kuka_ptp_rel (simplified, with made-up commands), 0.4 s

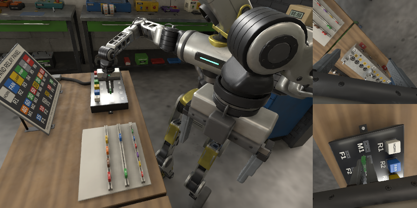R joints 100 113 -117 125 -104 77 -42, 230 -452 80, 0 0 -100, 83 -55 0, 8. L joints 122 37 -99 85 -66 102 -132, 464 192 368, 0 0 -100, 0 100 0, 110. Torso joints 430. Base. Camera 695 229 634, -62 -48 -62, -65 75 8

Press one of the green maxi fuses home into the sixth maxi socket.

R: PTP_REL {A1 -1.93, A2 10.57, A3 5.51, A4 -13.39, A5 3.92, A6 0.05, A7 -24.49}
R: GRIP(0.0)
L: PTP_REL {A1 0.08, A2 -0.08, A3 0.03, A4 -0.17, A5 0.06, A6 0.12, A7 -0.06}
SET_torso({t1 -1.1})
